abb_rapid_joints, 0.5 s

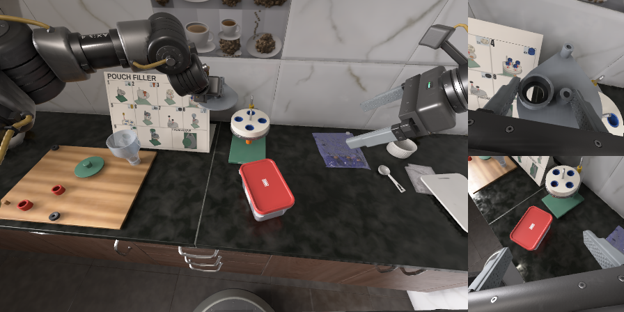R joints 111 67 -67 138 -74 19 -64, 427 -260 368, 41 49 -77, 83 -55 9, 110. L joints 103 16 -97 91 -66 -34 -27, 707 74 275, 77 -10 -64, -13 -99 0, 77. Torso joints 767. Base. Camera 129 -1 610, 66 -1 -75, -1 -100 0
T_ROB_R: MoveAbsJ [111.3,67.0,-67.1,137.9,-74.1,19.3,-64.2], vmax, fine, tool0;
T_ROB_R: g_MoveTo 110.0;
T_ROB_L: MoveAbsJ [103.4,15.7,-96.8,91.3,-66.1,-33.7,-26.6], vmax, fine, tool0;
T_ROB_L: g_MoveTo 77.1;
Set_torso [766.8];
Set_base [0.0,0.0,0.0];

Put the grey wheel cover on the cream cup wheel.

T_ROB_R: MoveAbsJ [111.4,67.0,-67.1,138.0,-74.1,19.3,-64.0], vmax, fine, tool0;
T_ROB_L: MoveAbsJ [101.5,3.4,-96.7,83.7,-68.8,-36.0,-21.3], vmax, fine, tool0;
T_ROB_L: g_MoveTo 67.2;
